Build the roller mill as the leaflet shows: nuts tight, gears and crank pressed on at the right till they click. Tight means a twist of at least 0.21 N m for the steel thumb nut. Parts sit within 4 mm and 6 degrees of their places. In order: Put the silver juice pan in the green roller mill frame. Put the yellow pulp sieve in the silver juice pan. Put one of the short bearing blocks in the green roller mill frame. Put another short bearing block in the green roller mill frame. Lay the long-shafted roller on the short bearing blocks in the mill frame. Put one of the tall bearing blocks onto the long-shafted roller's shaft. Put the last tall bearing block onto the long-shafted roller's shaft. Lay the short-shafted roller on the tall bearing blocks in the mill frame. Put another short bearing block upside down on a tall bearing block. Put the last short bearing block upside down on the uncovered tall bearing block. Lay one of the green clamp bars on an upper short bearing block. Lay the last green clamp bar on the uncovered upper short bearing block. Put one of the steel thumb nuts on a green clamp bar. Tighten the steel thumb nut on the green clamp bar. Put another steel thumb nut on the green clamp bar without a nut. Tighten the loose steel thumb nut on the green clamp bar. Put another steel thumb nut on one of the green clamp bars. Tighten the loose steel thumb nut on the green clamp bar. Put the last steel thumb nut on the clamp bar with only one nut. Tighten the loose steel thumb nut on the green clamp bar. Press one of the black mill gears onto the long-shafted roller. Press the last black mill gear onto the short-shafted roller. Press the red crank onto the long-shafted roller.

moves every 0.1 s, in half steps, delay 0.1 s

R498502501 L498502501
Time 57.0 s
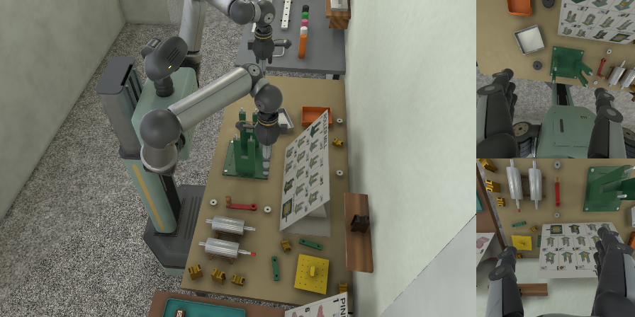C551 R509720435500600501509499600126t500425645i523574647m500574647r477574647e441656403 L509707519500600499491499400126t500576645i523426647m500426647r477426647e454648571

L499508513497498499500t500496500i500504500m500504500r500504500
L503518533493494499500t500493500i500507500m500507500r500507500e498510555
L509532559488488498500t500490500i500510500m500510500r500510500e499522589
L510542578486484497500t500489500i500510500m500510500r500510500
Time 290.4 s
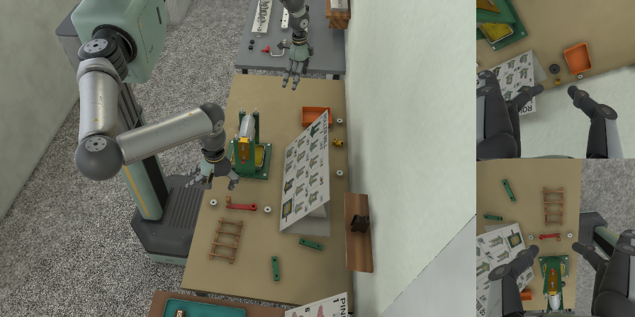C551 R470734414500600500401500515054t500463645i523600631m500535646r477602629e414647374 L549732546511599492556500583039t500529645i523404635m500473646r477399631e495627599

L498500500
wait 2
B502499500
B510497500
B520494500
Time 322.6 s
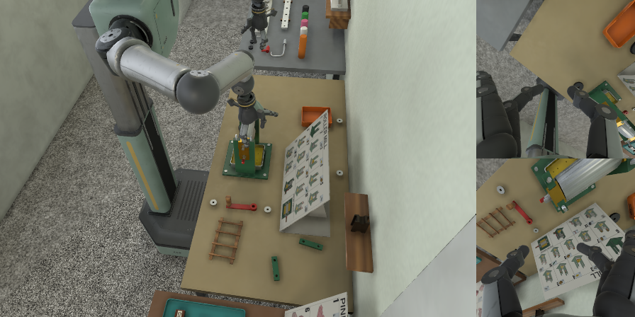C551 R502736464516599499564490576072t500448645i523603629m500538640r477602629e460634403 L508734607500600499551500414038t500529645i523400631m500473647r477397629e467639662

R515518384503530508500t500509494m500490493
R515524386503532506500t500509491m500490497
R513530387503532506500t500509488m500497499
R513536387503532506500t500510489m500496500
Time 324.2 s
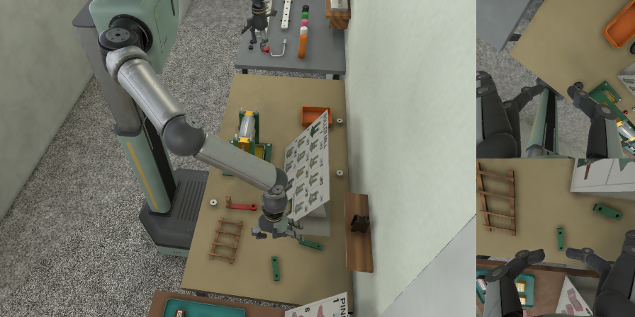C551 R512782390499600500600501505030t500475629i523603629m500523631r477602629e456663401 L508734607500600500550500414038t500529645i523400631m500473647r477397629e467639662

R498540502
R498534502
R498524502
R498518500
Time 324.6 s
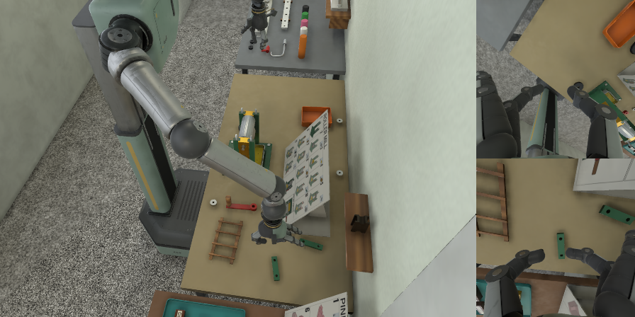C551 R512790390500600500600500506030t500475629i523603629m500523631r477602629e458668404 L508734607500600500551500414038t500529645i523400631m500473647r477397629e467639662

R498516500
R498514500
R498510500
hold
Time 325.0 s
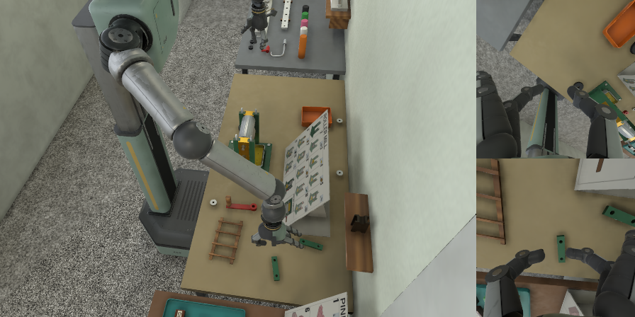C551 R512793390500600500600500506030t500475629i523603629m500523631r477602629e459670406 L508734607500600500551500414038t500529645i523400631m500473647r477397629e467639662

hold
hold
B502496500
B509486500
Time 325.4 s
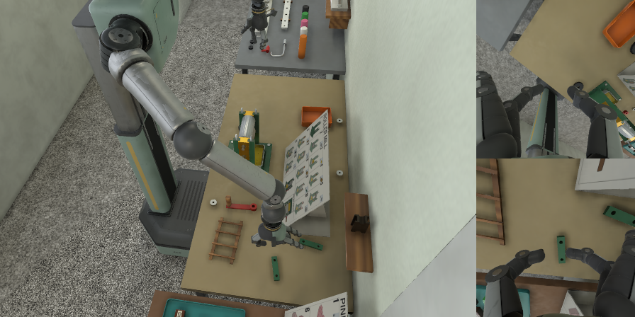C551 R512793390500600500600500506030t500475629i523603629m500523631r477602629e459670405 L508734607500600499550500414038t500529645i523400631m500473647r477397629e467639661

B517475500
L501500492502500500500 B521469499
B518473499
B509486500
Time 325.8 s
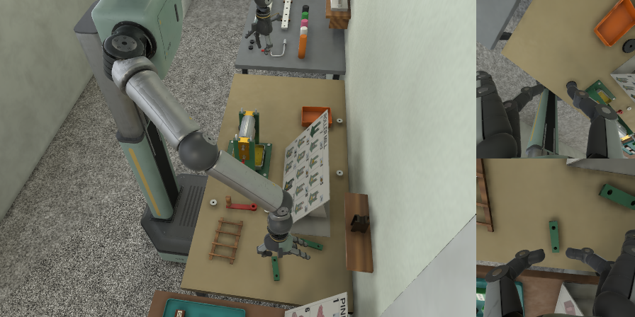C551 R518794376500600500600500505030t500475629i523603629m500523631r477602629e464671393 L515734593500600500550500414038t500529645i523400631m500473647r477397629e473639648

hold
hold
hold
L503502495
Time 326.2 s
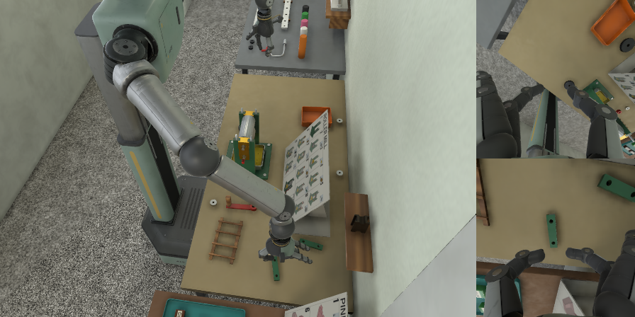C551 R518792377500600500600500506030t500475629i523603629m500523631r477602629e465670392 L513734595500600499551499414038t500529645i523400631m500473647r477397629e473639648

hold
hold
hold
hold
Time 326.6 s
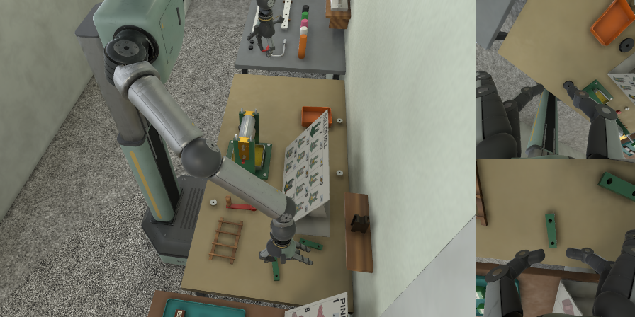C551 R518793376500600500600500505030t500475629i523603629m500523631r477602629e465670392 L515734593500600500550500414038t500529645i523400631m500473647r477397629e474639648

hold
R495516497
R493528495
R495532497
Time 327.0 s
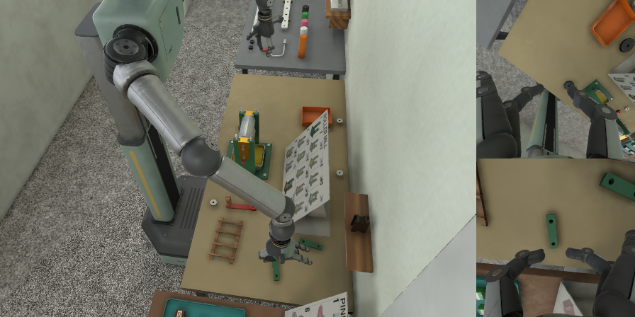C551 R517796376500600500600500505030t500475629i523603629m500523631r477602629e465673393 L514734593500600500550500414038t500529645i523400631m500473647r477397629e474639648

R498528500
R498524502
R498520500
R500518502
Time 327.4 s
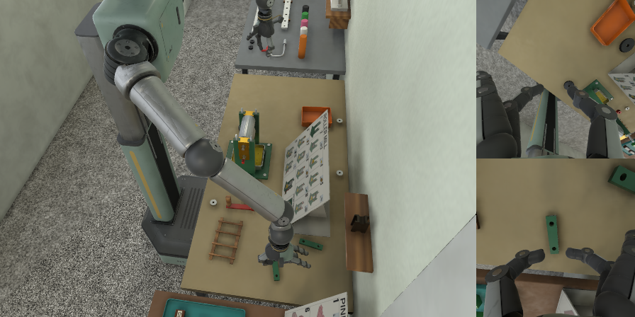C551 R517801376500600500600500505030t500475629i523603629m500523631r477602629e466677396 L514734593500600500550500414038t500529645i523400631m500473647r477397629e474639648

R498514500
R498508500
hold
hold
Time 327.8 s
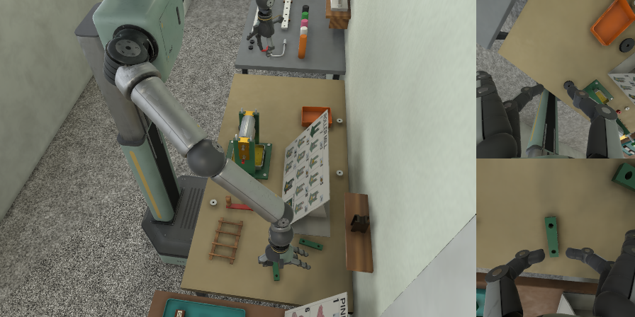C551 R517803376500600500600500505030t500475629i523603629m500523631r477602629e467679398 L514734593500600500550500414038t500529645i523400631m500473647r477397629e474639648

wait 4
R494514501
R490528502
R492536501
R496536501
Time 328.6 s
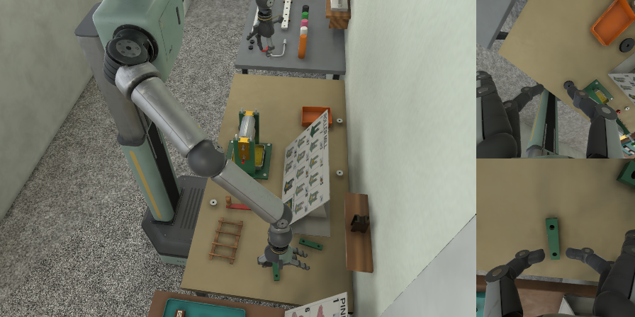C551 R516807376500600500600500505030t500475629i523603629m500523631r477602629e467683401 L514734593500600500550500414038t500529645i523400631m500473647r477397629e474639648

R496536503
R498530502
R500520500
hold
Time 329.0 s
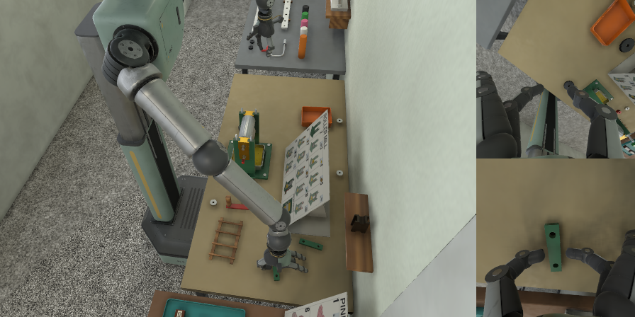C551 R516814376500600500600500505030t500475629i523603629m500523631r477602629e468691408 L514734593500600500550500414038t500529645i523400631m500473647r477397629e474639648

hold
R498500500
hold
hold
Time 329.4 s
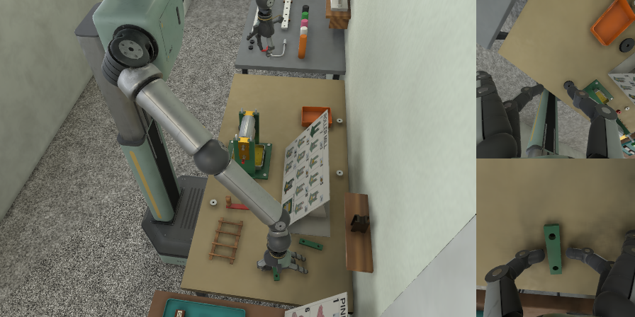C551 R516814376500600500600500505030t500475629i523603629m500523631r477602629e468691408 L514734593500600500550500414038t500529645i523400631m500473647r477397629e474639648

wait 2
R498502500
R498504500
hold
R498504500
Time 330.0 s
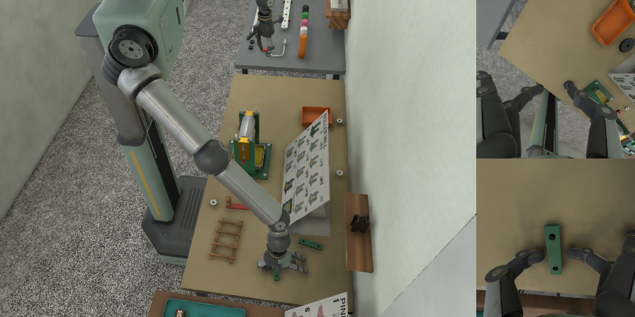C551 R516814376500600500600500505030t500475629i523603629m500523631r477602629e468692409 L514734593500600500550500414038t500529645i523400631m500473647r477397629e474639648

R498506500
hold
R498500500m500501500
hold
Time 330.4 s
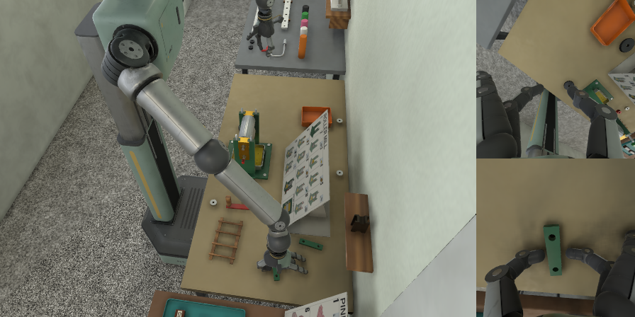C551 R516815376500600500600500505030t500475629i523603629m500522630r477602629e469692410 L514734593500600500550500414038t500529645i523400631m500473647r477397629e474639648

hold
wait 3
Rt500502500m500498500
Rt500505500m500495500
Rt500509500m500491500
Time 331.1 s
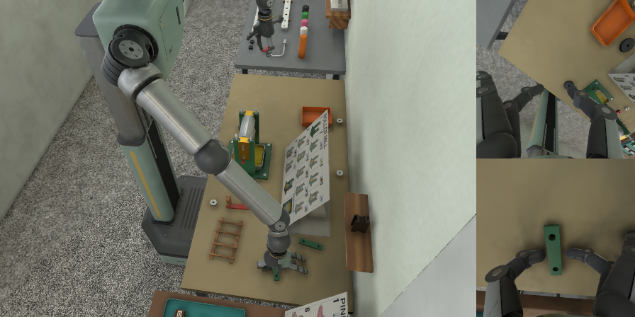C551 R516815376500600500600500505027t500477629i523603629m500521630r477602629e469692409 L514734593500600500550500414038t500529645i523400631m500473647r477397629e474639648

Rt500504500m500496500
Rt500501499i500499501m500498499r500499501
Rt500502498i500494505m500495497r500495504
Rt500505496m500491494r500494505
Ri500494505r500494505
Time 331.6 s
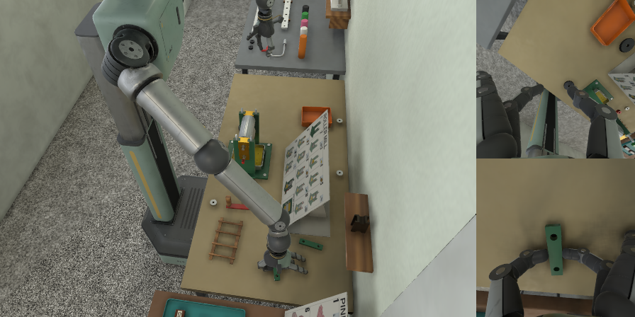C551 R516815376500600500600500505017t500481629i523600631m500516629r477600631e469692409 L514734593500600500550500414038t500529645i523400631m500473647r477397629e474639648

Rt500507497i500494505m500490496r500494505
Ri500494505r500494505
Ri500494505r500494505
Rt500507497i500494505m500489495r500494505
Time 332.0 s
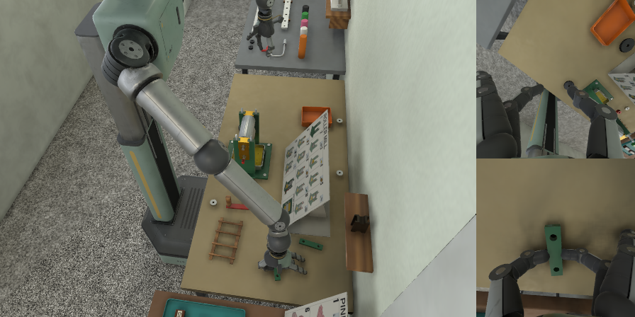C551 R517815376501600500600499505015t500482628i523598633m500515629r477597634e468692409 L514734593500600500550500414038t500529645i523400631m500473647r477397629e473639648

Rr500494505
R494502501500500502500i500492506r500493505
Ri500492506r500492505
hold
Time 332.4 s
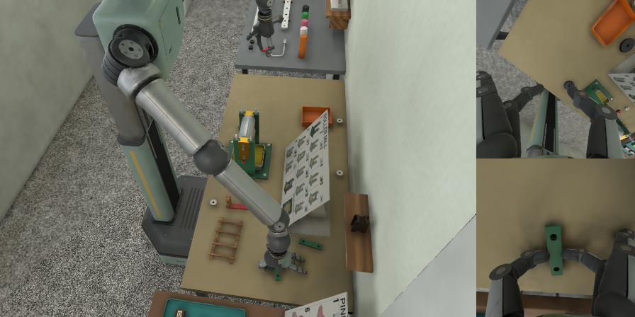C551 R517814376502600500600498505015t500482628i523596635m500515629r477595635e468692408 L514734593500600500550500414038t500529645i523400631m500473647r477397629e474639648

R490500500
R488478500
R490450500t500507497r500493504
R498418498r500493504
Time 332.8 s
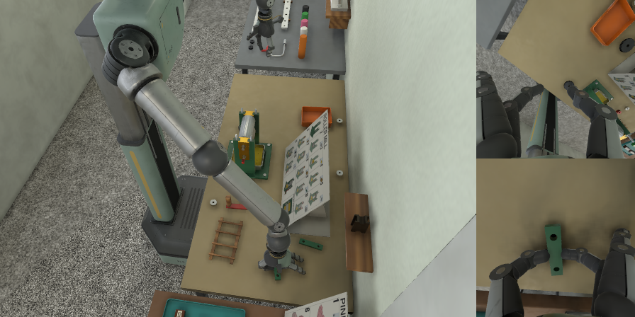C551 R516811375501600500600499505015t500482628i523590639m500515630r477590639e466685401 L515734593500600500550500414038t500529645i523400631m500473647r477397629e474639648

R498398502r500493504
R499384504500498502500r500493504
R496382513500494502500r500493504e472412448
R494386529502484502500e471418458
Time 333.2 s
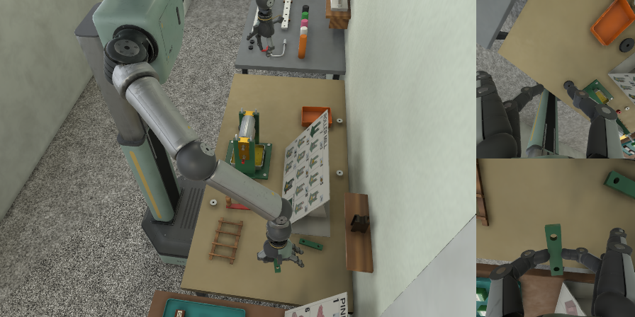C551 R516788376501600500600500507015t500483628i523589640m500515630r477582643e459665386 L514734593500600500550500414038t500529645i523400631m500473647r477397629e473639648

R493394548502474502500e473428468
R491410570500472502500e477442479
R489424589500472502500
R489440601500470502500
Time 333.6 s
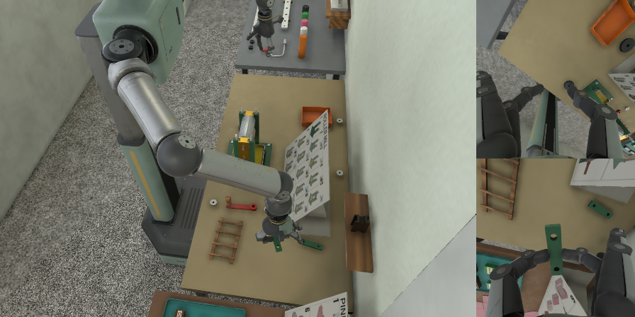C551 R514766388500600500597500525015t500483628i523589640m500515630r477578645e454652380 L514734593500600500550500414038t500529645i523400631m500473647r477397629e474639648

R488452607500470500500
R487462611502472500500
R485464614502472502500e533484517
R485466614500470502500e540482524
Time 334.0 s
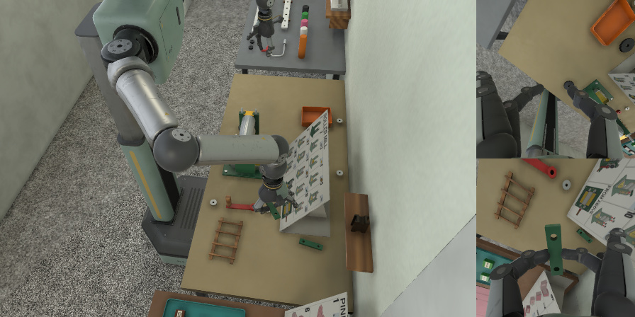C551 R512756412501600500589499546015t500483628i523589640m500515630r477578645e457648382 L514734593500600500550500414038t500529645i523400631m500473647r477397629e474639648

R485468614500470500500e543484528
R486470618502472500500e550484535
R486474616500472502500
R486476616500472502500
